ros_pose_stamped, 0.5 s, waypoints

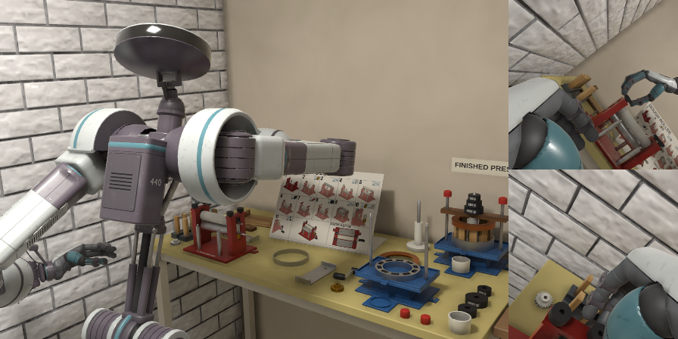R 543 258 180, 0 0 -100, 18 98 0, 29, tips 21 33 153, 34 82 155, 9 83 154. L 136 370 82, 46 -89 -4, -89 -46 -3, 60, tips 21 -18 153, 30 -98 155, 6 -98 154. Base. Camera -933 -864 675, 84 50 -20, 51 -86 -5
right_pose: {position: {x: 0.5427, y: 0.2583, z: 0.1803}, orientation: {x: 0.091, y: 0.996, z: 0.000, w: 0.000}}
right_gripper: {position: 0.0287}
right_thumb: {thumb_x: 0.0210, thumb_y: 0.0333, thumb_z: 0.1533}
right_index: {index_x: 0.0337, index_y: 0.0824, index_z: 0.1546}
right_middle: {middle_x: 0.0089, middle_y: 0.0826, middle_z: 0.1544}
left_pose: {position: {x: 0.1357, y: 0.3699, z: 0.0821}, orientation: {x: 0.610, y: -0.386, z: 0.596, w: 0.350}}
left_gripper: {position: 0.0598}
left_thumb: {thumb_x: 0.0215, thumb_y: -0.0179, thumb_z: 0.1534}
left_index: {index_x: 0.0297, index_y: -0.0983, index_z: 0.1548}
left_middle: {middle_x: 0.0059, middle_y: -0.0980, middle_z: 0.1545}
base: {forward: 0.0000, left: 0.0000, turn_left: 0.000}

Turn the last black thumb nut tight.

right_pose: {position: {x: 0.5666, y: 0.2640, z: 0.1802}, orientation: {x: 0.090, y: 0.996, z: -0.002, w: 0.000}}
right_gripper: {position: 0.0285}
right_thumb: {thumb_x: 0.0212, thumb_y: 0.0329, thumb_z: 0.1533}
right_index: {index_x: 0.0337, index_y: 0.0822, index_z: 0.1546}
right_middle: {middle_x: 0.0089, middle_y: 0.0824, middle_z: 0.1544}
left_pose: {position: {x: 0.1353, y: 0.3695, z: 0.0820}, orientation: {x: 0.610, y: -0.387, z: 0.596, w: 0.350}}
left_thumb: {thumb_x: 0.0215, thumb_y: -0.0182, thumb_z: 0.1534}
left_index: {index_x: 0.0297, index_y: -0.0985, index_z: 0.1548}
left_middle: {middle_x: 0.0059, middle_y: -0.0979, middle_z: 0.1545}
base: {forward: 0.0001, left: 0.0000, turn_left: 0.000}
